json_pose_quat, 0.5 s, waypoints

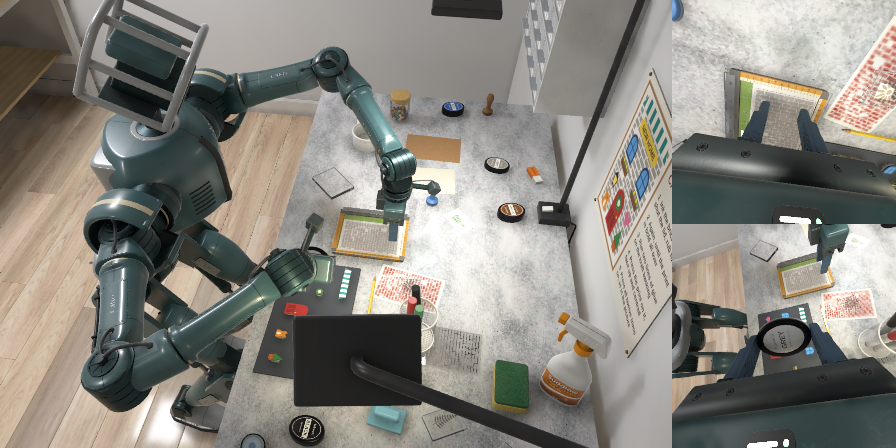R 393 -176 213, -1 70 -71, 100 1 -1, 69. L 531 87 49, 1 1 -100, 1 -100 -1, 40. Base. Camera 590 -864 1086, -14 67 -73, 98 19 -2
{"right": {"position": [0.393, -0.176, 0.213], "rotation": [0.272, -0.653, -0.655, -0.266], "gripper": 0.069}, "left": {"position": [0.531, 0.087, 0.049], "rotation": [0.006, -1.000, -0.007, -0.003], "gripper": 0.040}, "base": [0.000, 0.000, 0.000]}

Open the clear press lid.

{"right": {"position": [0.393, -0.177, 0.212], "gripper": 0.062}, "left": {"position": [0.494, 0.047, 0.064], "rotation": [0.165, -0.986, -0.006, -0.002]}}
